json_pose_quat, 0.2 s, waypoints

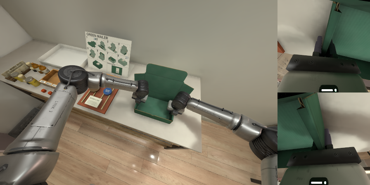R 517 -128 851, 0 -1 -100, -1 -100 1, 9. L 521 119 864, 1 14 -99, -1 -99 -14, 15. Base. Head 18 58. Camera 226 21 1469, 51 16 -85, 31 -95 0
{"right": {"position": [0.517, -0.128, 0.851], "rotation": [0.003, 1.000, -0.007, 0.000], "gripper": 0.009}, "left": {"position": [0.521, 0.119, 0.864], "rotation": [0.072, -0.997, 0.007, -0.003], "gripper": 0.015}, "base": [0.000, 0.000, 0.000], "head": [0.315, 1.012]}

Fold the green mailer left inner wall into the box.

{"right": {"position": [0.514, -0.127, 0.847], "rotation": [-0.001, 1.000, -0.006, 0.000], "gripper": 0.000}, "left": {"position": [0.517, 0.121, 0.855], "rotation": [0.056, -0.998, 0.007, -0.004], "gripper": 0.008}, "head": [0.320, 1.012]}
